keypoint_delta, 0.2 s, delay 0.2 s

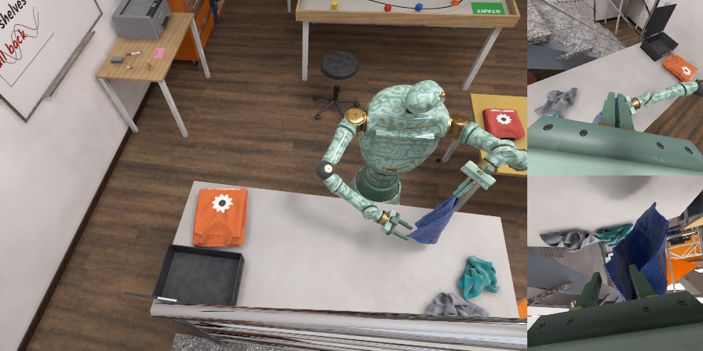R 553 1582 627, 83 30 -46, 48 0 88, 50. L 639 1200 628, -63 65 -43, -57 -1 82, 3. Base. Camera 1766, -8 85 53, 100 9 0

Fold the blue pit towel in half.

R511505488504499508494499490 L500500500498500504503500496 B500500500
